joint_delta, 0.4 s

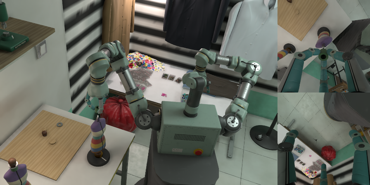R joints 117 29 -86 114 -101 117 138, 380 -95 169, 0 0 -100, 0 100 0, 142, tips 0 -82 147, 71 41 147, -71 41 147. L joints 143 27 16 107 -99 -132 17, -46 436 346, 0 1 -100, 80 -60 0, 22, tips 0 17 146, 16 -10 146, -17 -10 146. Torso joints 172. Base. Camera -988 294 1191, 79 -3 -62, 3 -100 8

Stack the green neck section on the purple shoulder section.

L486522504543497531450485t500492497i489505495m510506495 B500500500
